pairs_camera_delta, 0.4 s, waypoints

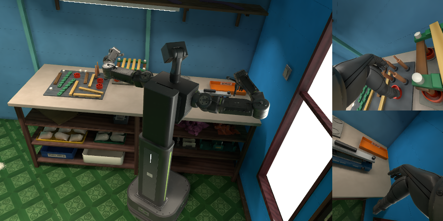R 501 -131 1774, -8 80 59, 52 -47 71, 81, tips 13 -10 103, 18 89 104, 3 90 105, -11 90 102, -24 88 86. L -490 -401 2159, -18 72 67, 64 60 -48, 65, tips 12 0 104, 18 -78 106, 4 -78 106, -11 -78 103, -24 -79 90. Base. Camera 1184, 8 -80 -59

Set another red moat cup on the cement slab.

R: position x=+0 y=+0 z=+0 | L: position x=-86 y=+66 z=+25 rotation rx=+1.9 ry=-5.4 rz=-3.0 grip=-1 thumb thumb_x=+0 thumb_y=+0 thumb_z=+0 index index_x=+0 index_y=-1 index_z=+0 middle middle_x=+0 middle_y=+0 middle_z=+0 ring ring_x=+0 ring_y=+0 ring_z=+0 little little_x=+0 little_y=+0 little_z=+0 | base forward=+0 left=+0 turn_left=+0.0
